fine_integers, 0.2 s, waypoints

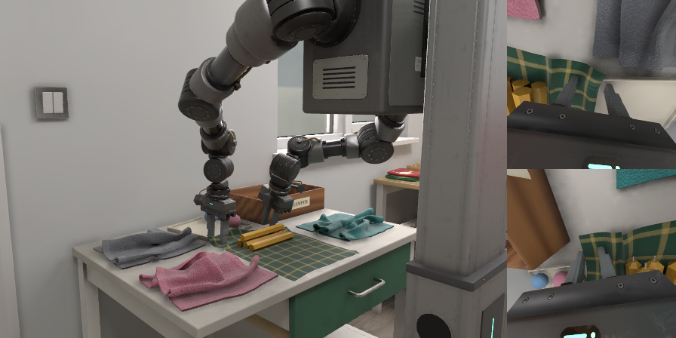R 549 -137 20, 35 1 -94, -94 -2 -35, 25. L 564 59 15, 6 0 -100, 100 2 6, 50. Base. Camera -420 796 410, 74 -66 -15, -67 -74 0
54885,-13732,2032,-20499,19971,-3605,2513,56374,5948,1539,21673,22115,699,4969,0,0,0

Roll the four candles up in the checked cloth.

54814,-13798,1637,-20537,19981,-3592,2621,56485,5978,1559,21339,21774,1428,4970,2,0,3
